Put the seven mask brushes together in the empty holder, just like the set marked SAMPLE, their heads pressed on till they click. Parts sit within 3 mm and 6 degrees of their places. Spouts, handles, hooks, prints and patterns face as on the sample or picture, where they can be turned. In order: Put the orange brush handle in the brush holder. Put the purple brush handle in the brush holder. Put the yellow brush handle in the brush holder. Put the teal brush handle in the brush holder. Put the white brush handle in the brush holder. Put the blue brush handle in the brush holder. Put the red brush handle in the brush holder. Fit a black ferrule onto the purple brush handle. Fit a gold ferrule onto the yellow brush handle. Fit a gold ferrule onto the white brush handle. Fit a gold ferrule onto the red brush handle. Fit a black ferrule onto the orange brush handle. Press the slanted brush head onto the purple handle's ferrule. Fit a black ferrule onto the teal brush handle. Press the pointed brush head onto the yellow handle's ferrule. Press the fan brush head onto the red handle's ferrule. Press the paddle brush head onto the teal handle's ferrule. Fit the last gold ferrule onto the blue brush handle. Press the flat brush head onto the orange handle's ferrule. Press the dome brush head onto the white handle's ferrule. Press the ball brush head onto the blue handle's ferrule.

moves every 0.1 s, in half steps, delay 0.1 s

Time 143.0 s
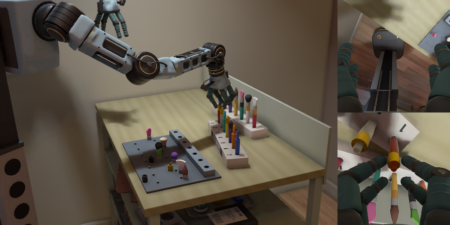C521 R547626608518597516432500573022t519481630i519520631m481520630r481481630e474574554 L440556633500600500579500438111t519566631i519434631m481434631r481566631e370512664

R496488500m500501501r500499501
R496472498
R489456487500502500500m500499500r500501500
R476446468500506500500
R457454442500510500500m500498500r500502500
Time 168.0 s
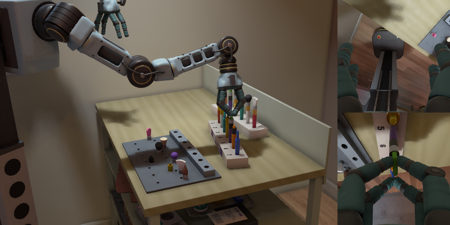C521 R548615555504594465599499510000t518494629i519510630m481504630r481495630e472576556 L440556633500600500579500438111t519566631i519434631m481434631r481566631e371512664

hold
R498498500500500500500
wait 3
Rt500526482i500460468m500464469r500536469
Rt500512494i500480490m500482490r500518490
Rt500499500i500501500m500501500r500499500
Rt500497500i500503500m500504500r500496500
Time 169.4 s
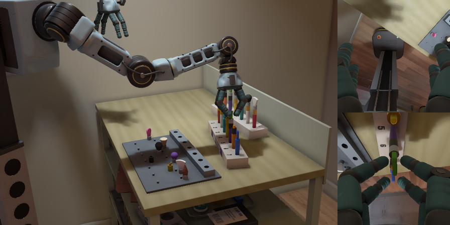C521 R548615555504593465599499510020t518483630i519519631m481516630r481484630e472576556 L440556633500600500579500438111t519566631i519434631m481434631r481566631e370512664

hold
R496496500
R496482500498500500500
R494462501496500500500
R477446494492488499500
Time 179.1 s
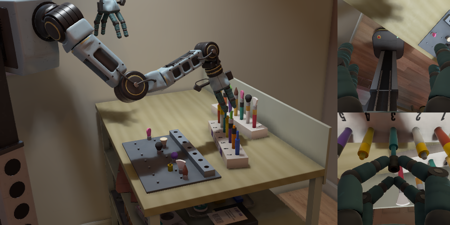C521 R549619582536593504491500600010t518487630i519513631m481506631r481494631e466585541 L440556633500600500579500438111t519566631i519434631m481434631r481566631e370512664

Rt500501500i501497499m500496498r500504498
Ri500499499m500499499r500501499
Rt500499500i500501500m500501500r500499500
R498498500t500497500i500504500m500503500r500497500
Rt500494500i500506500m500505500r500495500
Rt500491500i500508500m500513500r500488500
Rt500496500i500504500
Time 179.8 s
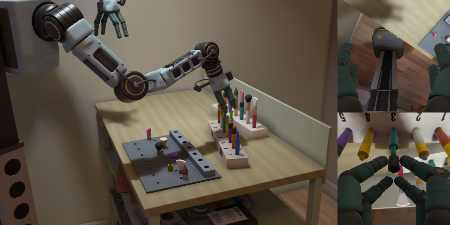C521 R549619582536593504491500600018t518483630i519517631m481510631r481490631e466585541 L440556633500600500579500438111t519566631i519434631m481434631r481566631e370512664

Rt500498501
hold
R502496500
R504496502
R504494502
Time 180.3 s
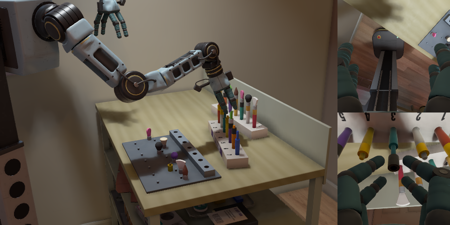C521 R550619582536593504491500600025t518480631i519520631m481520632r481480631e466585541 L440556633500600500579500438111t519566631i519434631m481434631r481566631e370512664

R502496502
hold
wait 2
R494496497
R492496497
R492496497
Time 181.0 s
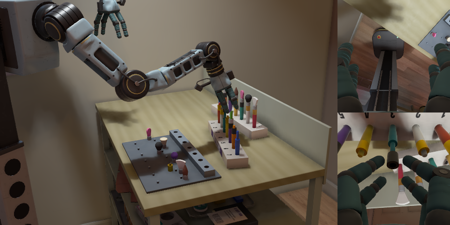C521 R550619583536593504491500600025t518480631i519520631m481520632r481480631e467584541 L440556633500600500579500438111t519566631i519434631m481434631r481566631e370512664

hold
hold
hold
Rt500506500i500496501m500494500r500505500
hold
Rt500506500i500496500m500494500r500505500
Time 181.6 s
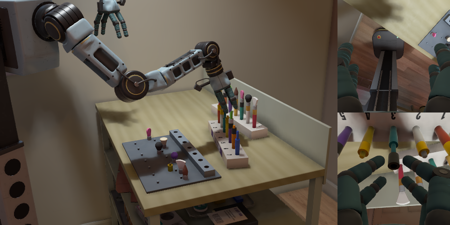C521 R550619582536593504491500600023t518481631i519520631m481520632r481481631e466585541 L440556633500600500579500438111t519566631i519434631m481434631r481566631e370512664

Rt500506500i500494500m500494500r500505500
Rt500506500i500494500m500494500r500505500
Rt500501500i500499500m500494500r500505500
Rt500500499m500494500r500505500
Rm500494500r500505500
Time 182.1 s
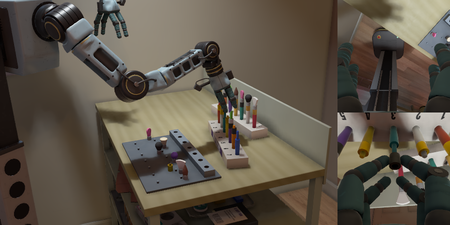C521 R550619582536593504491500600013t518487632i519516632m481510632r481488631e466585541 L440556633500600500579500438111t519566631i519434631m481434631r481566631e370512664

Rr500505500
Rt500501499i500497499m500498499
Rt500514494i500478490m500481489r500519490
Rt500526485i500461475m500465472r500534473
Rt500534477i500453461m500457457r500542458
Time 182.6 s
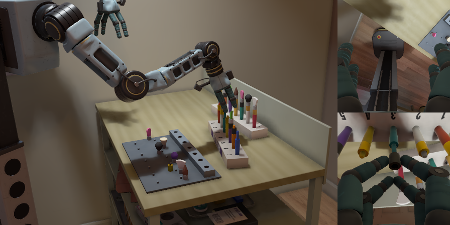C521 R550619582536593504491500600012t518487631i519515631m481506631r481493631e466585541 L440556633500600500579500438111t519566631i519434631m481434631r481566631e370512664

R496500498t500532479m500458459r500541460
Rt500530480r500540461
hold
R498500500
hold
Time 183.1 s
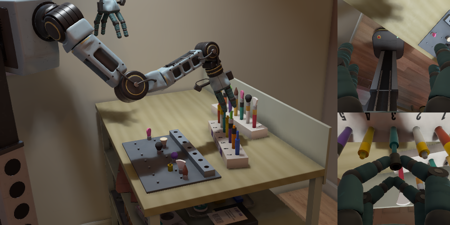C521 R550619582536593504491500600008t518490629i519514631m481504630r481495630e466585541 L440556633500600500579500438111t519566631i519434631m481434631r481566631e370512664

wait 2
R496500498
R498504498e497502510
R498506498e497502510
R498508500
R498508500
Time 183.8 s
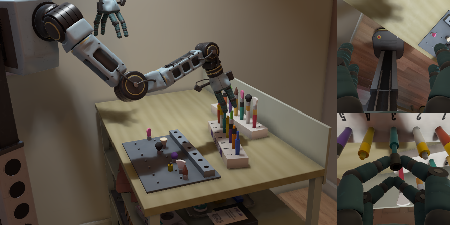C521 R550620582536593504491500600008t518490629i519514631m481504630r481495630e466585541 L440556633500600500579500438111t519566631i519434631m481434631r481566631e370512664

R498510500
R498512500
R498514500t500529481i500454460
R498518500
R498524498
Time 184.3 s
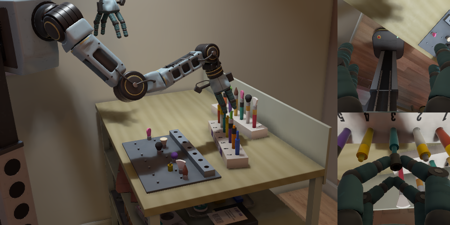C521 R550621582536593504491500600008t518490629i519514631m481504630r481495630e465585542 L440556633500600500579500438111t519566631i519434631m481434631r481566631e371512664

R498530498
R498532498
R498532500
R498530500
R498524500
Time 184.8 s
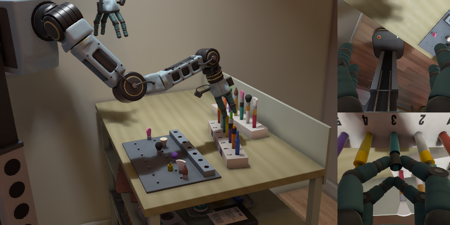C521 R550625582536593504491500600008t518490629i519514631m481504630r481495630e465586542 L440556633500600500579500438111t519566631i519434631m481434631r481566631e371512664

hold
R498508500
R496504500
R498502500t500529482
hold
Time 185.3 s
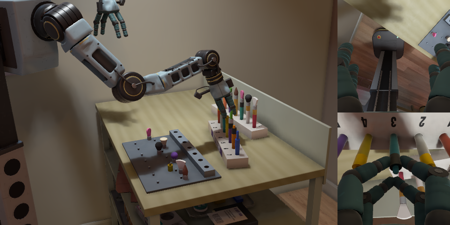C521 R550626582536593504491500600008t518490629i519514631m481504630r481495630e465586542 L440556633500600500579500438111t519566631i519434631m481434631r481566631e371512664

hold
hold
R498498500
hold
hold
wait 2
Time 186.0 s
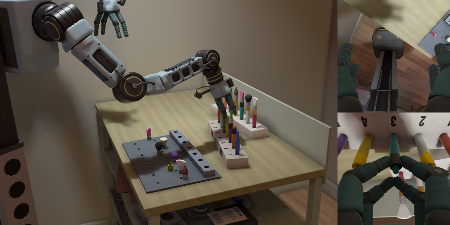C521 R550626582536593504491500600008t518490629i519514631m481504630r481495630e465586542 L440556633500600500579500438111t519566631i519434631m481434631r481566631e371512664

hold
Rm500459459r500539461
Rm500460459r500538461
Rt500527484i500455462m500462462r500537464
Rt500514493i500474486m500480485r500519486
Rt500499500i500501500m500504500r500497500
Rt500498500i500502500m500507501r500494501
Rt500496500i500504500m500509501r500492501
Rt500492501i500507500m500516501r500485501
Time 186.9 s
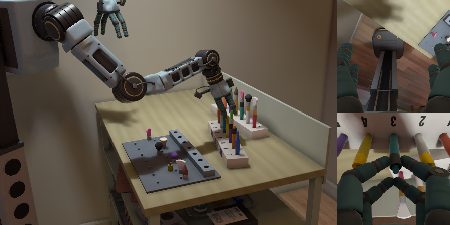C521 R550626582536593504491500600012t518488629i519516631m481507630r481492629e465586542 L440556633500600500579500438111t519566631i519434631m481434631r481566631e370512664

Rt500490501i500507500
Rt500494501i500503500r500491501
R496496498t500499501i500499500m500504501
R496486498r500499501
R496468498m500499500
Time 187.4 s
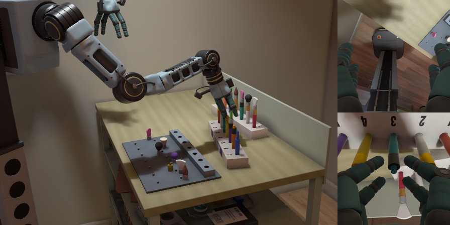C521 R550626582536593504491500600027t518479631i519522631m481522631r481478631e464586542 L440556633500600500579500438111t519566631i519434631m481434631r481566631e370512664

R491448489500504500500r500501500
R483430474500510502500
R468424447500520502500
R453428421498530504500m500499500r500501500
R443452400499538506500r500502500
